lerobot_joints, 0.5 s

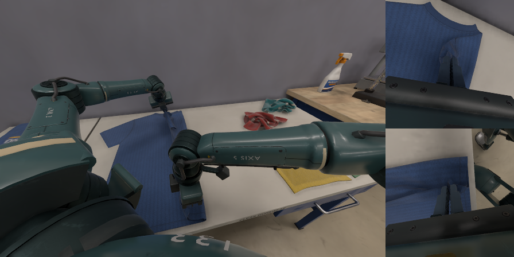R joints 102 -20 -101 95 -79 74 153, 234 171 889, -1 0 -100, -65 -76 1, 5. L joints 108 76 -115 83 -108 61 69, 526 578 924, 41 31 -86, 79 -60 16, 3. Torso joints 344. Base. Head 37 37. Camera 98 52 1286, 63 48 -60, 60 -80 0
{"right_j1.pos": 102.5, "right_j2.pos": -20.2, "right_j3.pos": -101.2, "right_j4.pos": 94.8, "right_j5.pos": -78.6, "right_j6.pos": 73.6, "right_j7.pos": 152.7, "right_grip.pos": 5, "left_j1.pos": 107.6, "left_j2.pos": 75.8, "left_j3.pos": -115.1, "left_j4.pos": 83.1, "left_j5.pos": -108.4, "left_j6.pos": 61.0, "left_j7.pos": 68.9, "left_grip.pos": 3, "t1.pos": 343.8, "forward.pos": 0.0, "left.pos": 0.0, "turn_left.pos": 0.0, "pan.pos": 37.2, "tilt.pos": 37.2}

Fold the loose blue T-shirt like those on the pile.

{"right_j1.pos": 92.1, "right_j2.pos": -23.3, "right_j3.pos": -100.8, "right_j4.pos": 92.5, "right_j5.pos": -88.0, "right_j6.pos": 78.0, "right_j7.pos": 155.9, "right_grip.pos": 6, "left_j1.pos": 102.7, "left_j2.pos": 79.1, "left_j3.pos": -117.7, "left_j4.pos": 82.1, "left_j5.pos": -107.6, "left_j6.pos": 54.7, "left_j7.pos": 75.1, "left_grip.pos": 0, "t1.pos": 343.6, "forward.pos": -0.2, "left.pos": 0.1, "turn_left.pos": 0.0, "pan.pos": 37.1, "tilt.pos": 37.2}
